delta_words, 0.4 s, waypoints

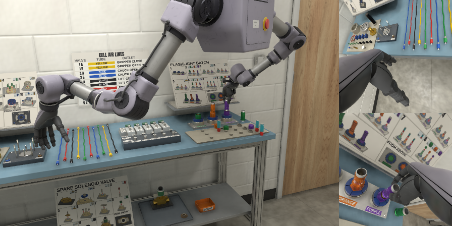R 340 408 1630, -1 100 1, -20 -1 98, 10, tips 14 29 124, 22 64 126, 5 44 63, -12 42 56, -28 40 51. L -431 380 963, 32 93 -19, 78 -37 -51, 96, tips 15 12 123, 26 -105 124, 5 -106 125, -16 -106 122, -40 -102 103. Base. Camera 1402, -1 28 96, 100 3 0

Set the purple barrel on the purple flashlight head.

R down 6 near 1 tipaway 0 close 10t503511498i499488496m500500500r500499501l500500500 L right 0 B500500500
